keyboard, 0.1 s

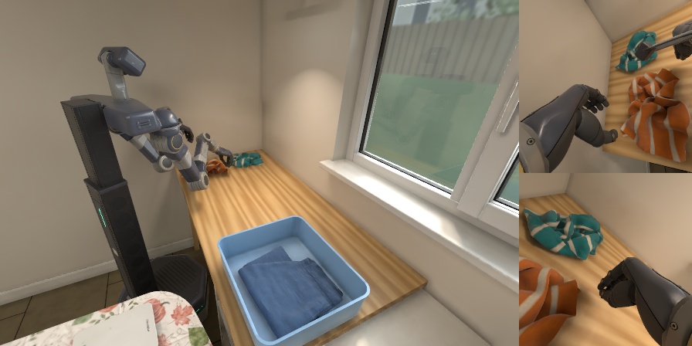R -210 662 1387, 8 100 3, 91 -9 42, 0, tips 14 43 123, 22 52 126, 3 50 125, -13 51 121, -28 53 110. L -471 539 1467, 0 100 0, -61 0 -79, 50, tips 15 -14 124, 21 -79 126, 4 -79 125, -12 -80 122, -28 -81 110. Base. Camera 1542, 0 46 89, 100 0 0

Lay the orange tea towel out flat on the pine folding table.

R> a1 f1 w6 q2 j1 z4 thumb -1 -11 1 index 2 10 1 middle 0 5 -1 ring 0 7 0 little -1 5 1
